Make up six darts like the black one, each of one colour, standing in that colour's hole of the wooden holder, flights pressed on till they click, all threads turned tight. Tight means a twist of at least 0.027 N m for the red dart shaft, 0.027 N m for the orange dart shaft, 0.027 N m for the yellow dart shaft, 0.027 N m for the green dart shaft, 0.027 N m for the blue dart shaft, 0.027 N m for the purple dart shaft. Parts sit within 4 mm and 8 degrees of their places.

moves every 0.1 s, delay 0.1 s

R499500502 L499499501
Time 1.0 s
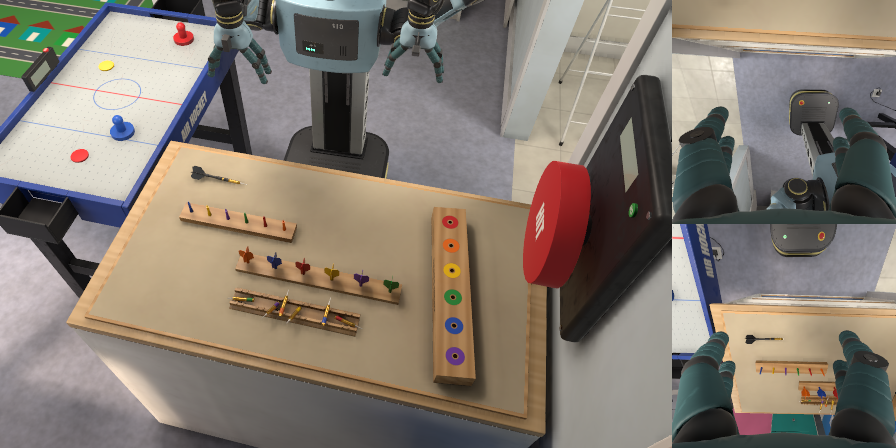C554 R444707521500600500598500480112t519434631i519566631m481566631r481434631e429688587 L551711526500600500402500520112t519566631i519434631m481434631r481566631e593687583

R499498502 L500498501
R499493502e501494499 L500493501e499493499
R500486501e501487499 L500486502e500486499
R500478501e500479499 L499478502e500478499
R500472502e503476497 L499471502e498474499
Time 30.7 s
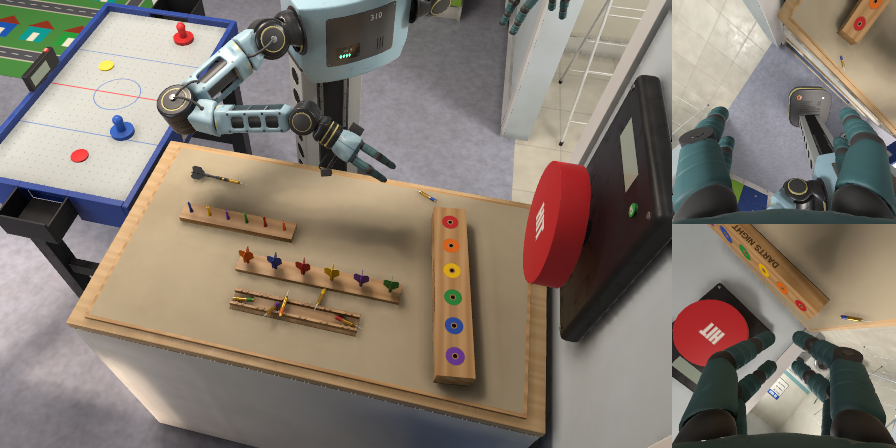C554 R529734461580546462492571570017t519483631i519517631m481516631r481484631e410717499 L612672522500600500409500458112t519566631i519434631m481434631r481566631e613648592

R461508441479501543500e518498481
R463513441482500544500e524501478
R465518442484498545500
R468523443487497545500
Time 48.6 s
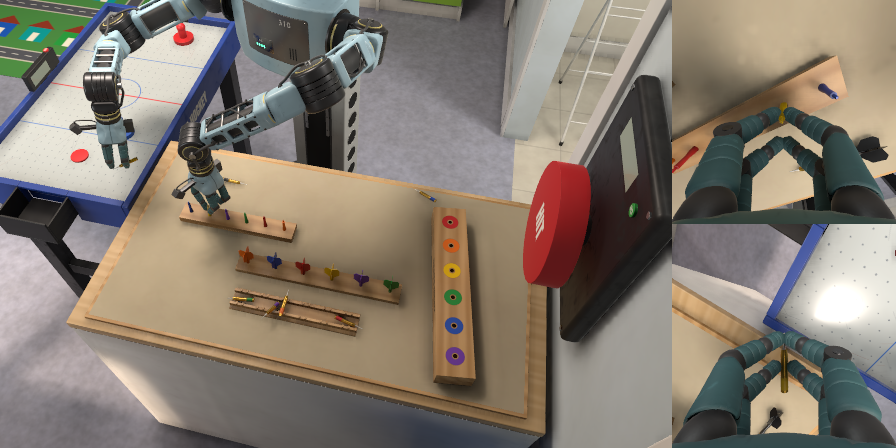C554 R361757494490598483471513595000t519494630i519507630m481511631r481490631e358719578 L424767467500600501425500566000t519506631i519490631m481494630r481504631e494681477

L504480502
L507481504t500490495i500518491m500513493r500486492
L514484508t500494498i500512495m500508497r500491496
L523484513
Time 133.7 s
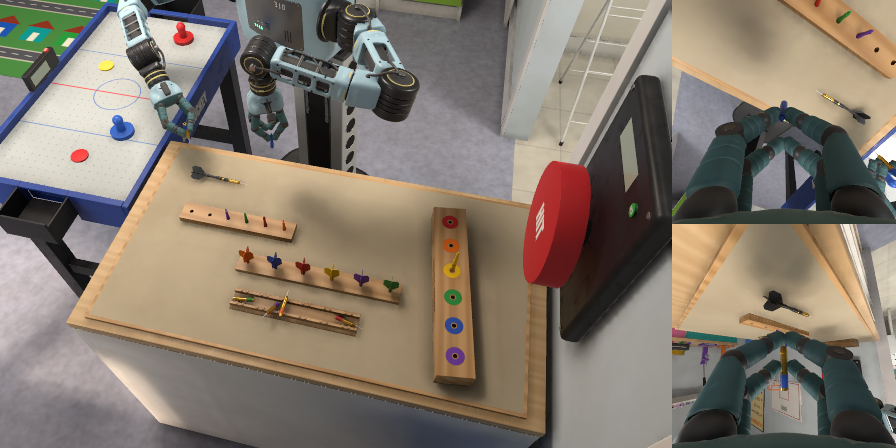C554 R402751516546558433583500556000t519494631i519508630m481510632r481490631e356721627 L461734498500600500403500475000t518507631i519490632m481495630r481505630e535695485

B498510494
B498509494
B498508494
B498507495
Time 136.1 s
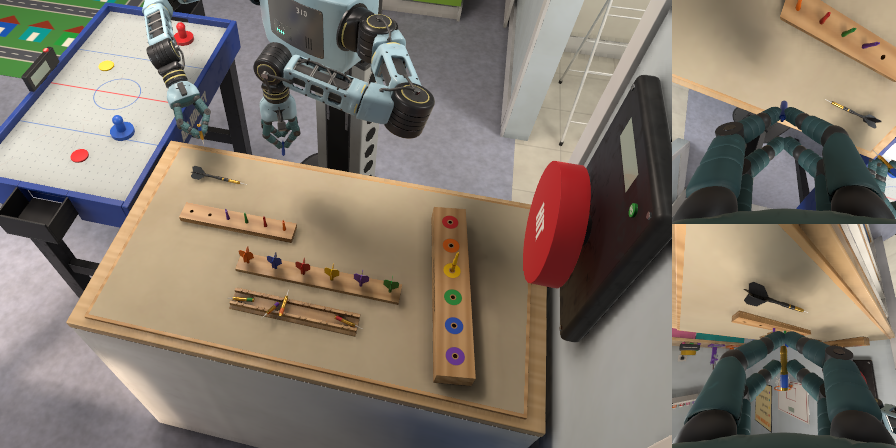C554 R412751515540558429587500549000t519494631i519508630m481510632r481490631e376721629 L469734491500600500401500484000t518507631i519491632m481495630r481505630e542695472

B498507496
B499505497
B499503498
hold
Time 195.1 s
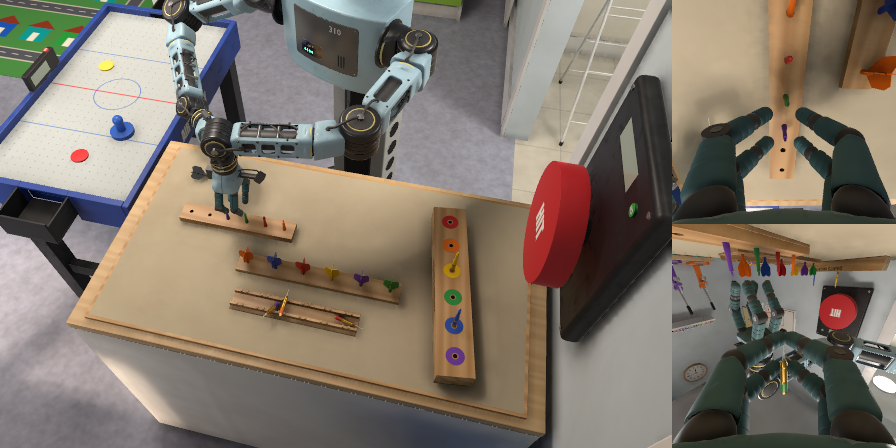C554 R435746492557492418582500557000t519495630i519508630m481510631r481489631e393724608 L440759460502600496480497402023t519519631i519481631m481481631r481519631e516705466

L503500499
hold
hold
hold
L503502499501500502500
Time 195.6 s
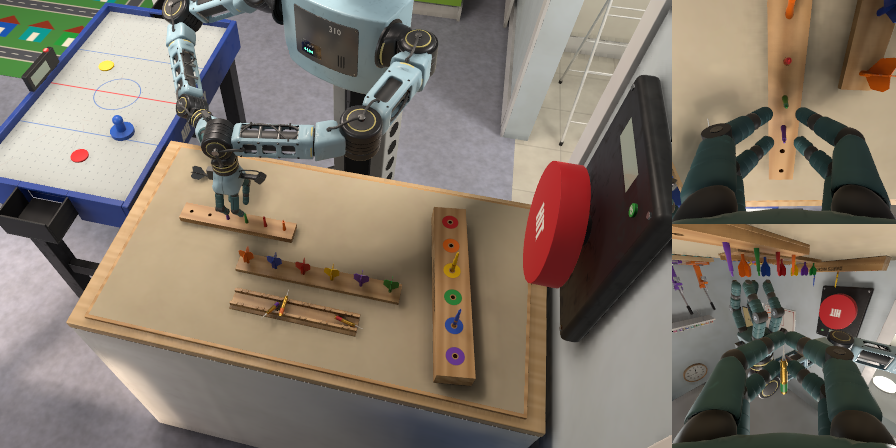C554 R435746492557492418582500557000t519495630i519508630m481510631r481489631e393724608 L440760459502600496480497402023t519519631i519481631m481481631r481519631e516705466

L504506498502500503500
L504512497503500503500
L504517497503500503500
L503517498
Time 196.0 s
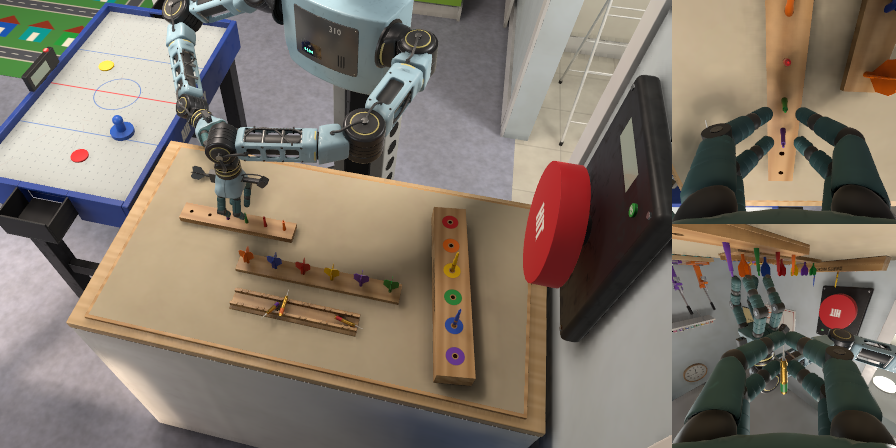C554 R435746492557492418582500557000t519495630i519508630m481510631r481489631e393724608 L441763458499600499480499402023t519519631i519481631m481481631r481519631e518707465

L502514499
L501508500
hold
Ri500496499
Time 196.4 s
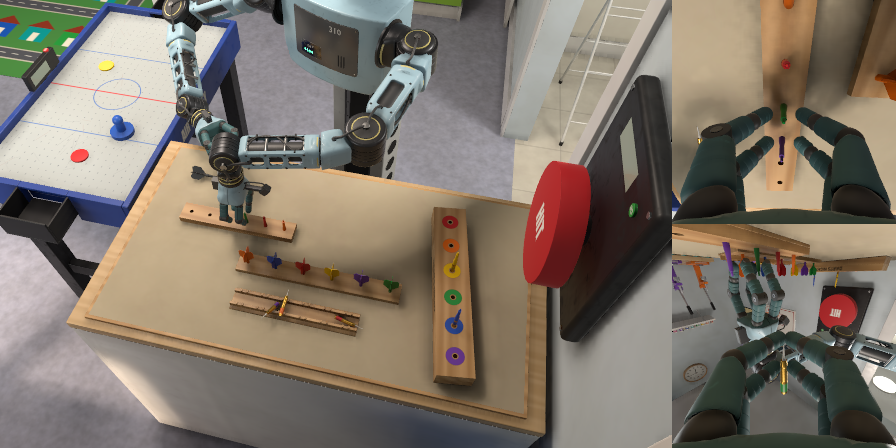C554 R435746492557492418582500557000t519495630i519508630m481510631r481489631e393724608 L441767458498600500480499402023t519519631i519481631m481481631r481519631e519709465

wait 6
L501499501
L500499501
hold
L500500501
hold
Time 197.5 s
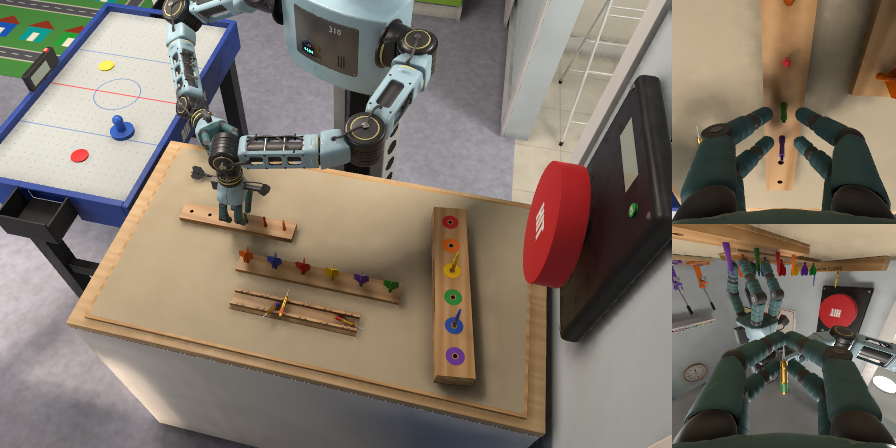C554 R435746492557492418582500557000t519495630i519508631m481510631r481489631e393724608 L441767458498600500480499402023t519519631i519481631m481481631r481519631e518709465

hold
hold
Lt500495500i500505500m500505500r500495500
hold
Ri500497498 Lt500495500i500505500m500505500
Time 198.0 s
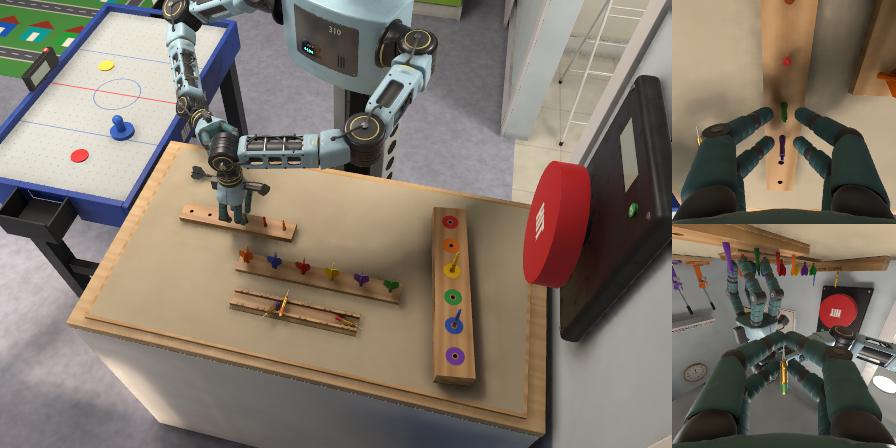C554 R435746492557492418582500557000t519495630i519508631m481510631r481489631e393724608 L441767458498600500480499402019t519517631i519482631m481483631r481517631e518709465

Lt500495500i500505500m500505500r500495500
Lt500495500i500505500m500505500r500495500
Ri500497499 Lt500495500i500505500m500505500
Lt500495500i500505500m500505500r500495500
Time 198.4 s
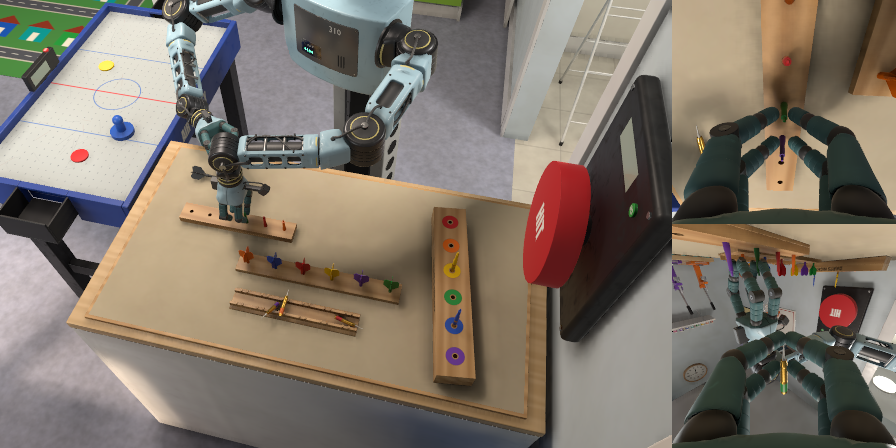C554 R435746492557492418582500557000t519495630i519508630m481510631r481489631e393724608 L441767458498600500480499402007t519511631i519488631m481488631r481512631e518709465

Lt500495500i500505500m500505500r500495500
Lt500500499i500500499m500505500r500495500
Lt500501499i500500499m500504500r500495500
Lt500493497i500511495m500507496r500493496
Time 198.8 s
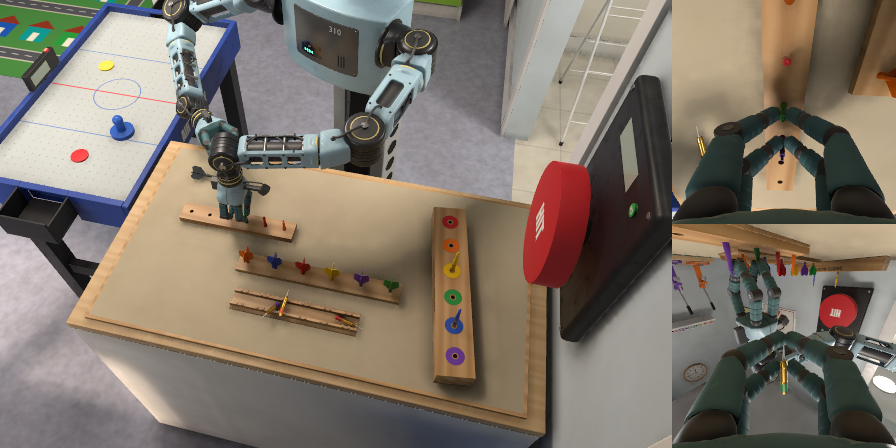C554 R435746492557492418582500557000t519495630i519508630m481510631r481489631e393724608 L441767458498600500480499402004t519509631i519489632m481493631r481507631e518709465

Lt500487495i500519492m500515492r500485492
Lt500483493i500524488m500521487r500480487
Lt500485493m500520488
Lr500481489
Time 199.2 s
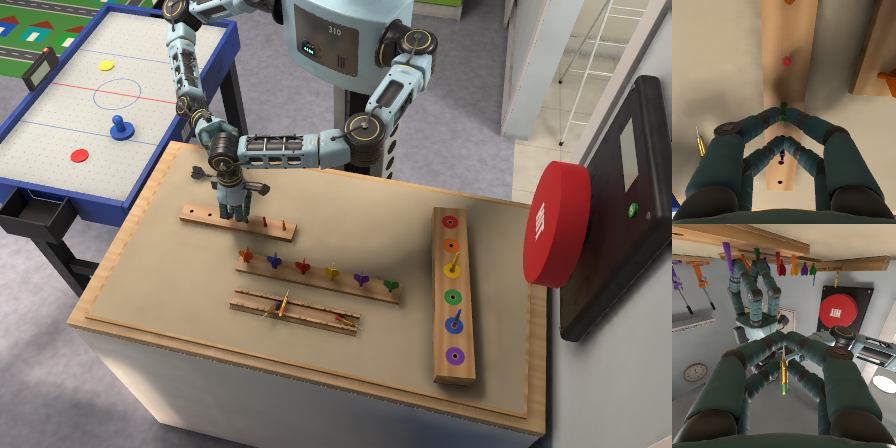C554 R435746492557492418582500557000t519495630i519508630m481510631r481489631e393724608 L441767458498600500480499402000t519507631i519491631m481495630r481505630e518709465

hold
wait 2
L502489501
L502481501500499500500
L501477501500495500500
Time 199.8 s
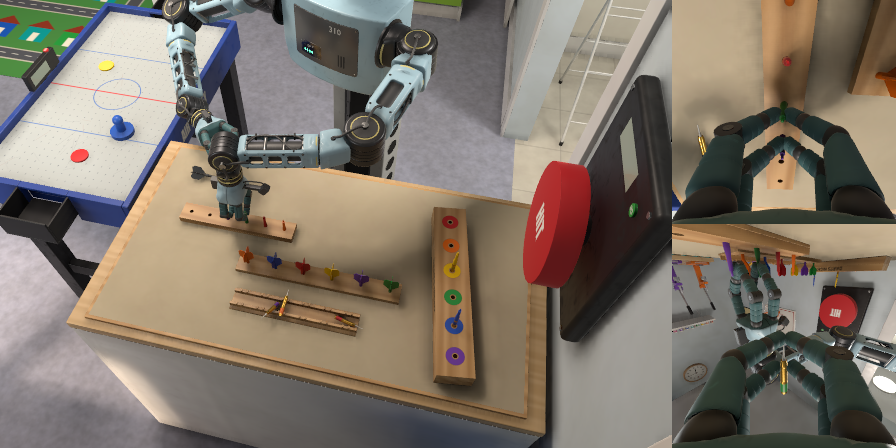C554 R435746492557492418582500557000t519495630i519508630m481510631r481489631e393724608 L441765458498600500480499402000t519507631i519491631m481495630r481505630e518709465

L500480502500489500500
Rt500503499i500496498 L499478504500475500500
L498474506500461500500
L499470508500448499500e492486503
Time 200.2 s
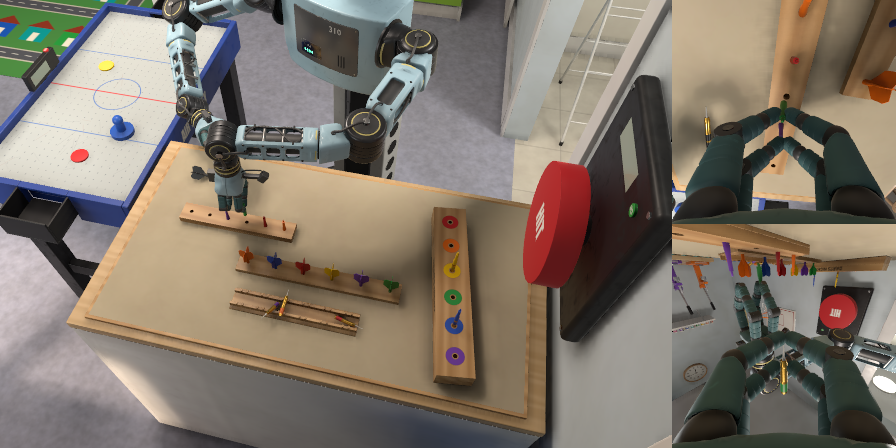C554 R435746492557492418582500557000t519495630i519508630m481510631r481489631e393724608 L440758459498600499498499400000t519507631i519491631m481495630r481505630e518706465

Rt500502499i500496499 L499469509500439499500e494484503
L501469510500435500500
L502471512499433500500
L504471513499433500500
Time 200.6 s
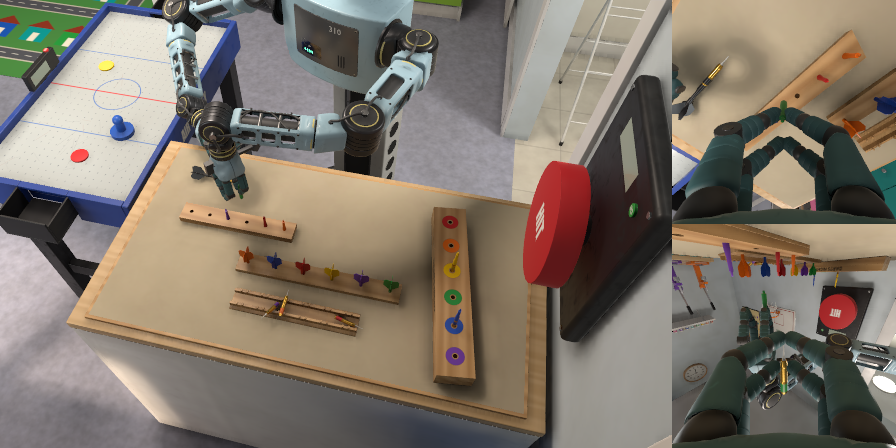C554 R435746492557492418582500557000t519495630i519508631m481510631r481489631e393724608 L440746463500600498571499429000t519507631i519491631m481495630r481505630e516700465

Rt500502499 L505472515499432500500
L506473517498432501500
L506474519498432501500e497488502
L506475521498433501500e497479502
